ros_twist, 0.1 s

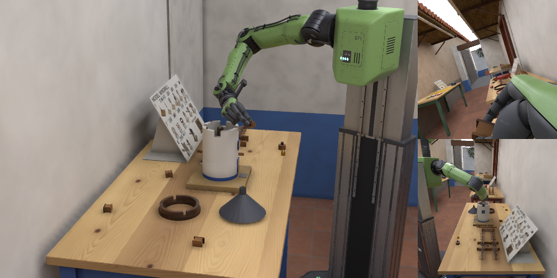R 362 -240 1059, 2 87 -50, 93 17 34, 11, tips 16 29 124, 16 64 125, 7 45 63, -10 43 56. Base. Camera 1763 893 1643, -69 -65 -34, -68 73 0

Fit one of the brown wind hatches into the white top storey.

twist: {linear: {x: 0.024, y: -0.143, z: 0.003}, angular: {x: -0.54, y: 0.30, z: 0.43}}
gripper: {position: 0.000}
thumb: {thumb_x: 0.000, thumb_y: 0.000, thumb_z: 0.000}
index: {index_x: 0.000, index_y: 0.000, index_z: 0.000}
middle: {middle_x: 0.000, middle_y: 0.000, middle_z: 0.000}
ring: {ring_x: 0.000, ring_y: 0.000, ring_z: 0.000}
cmd_vel: {linear: {x: 0.000, y: 0.000}, angular: {z: 0.00}}
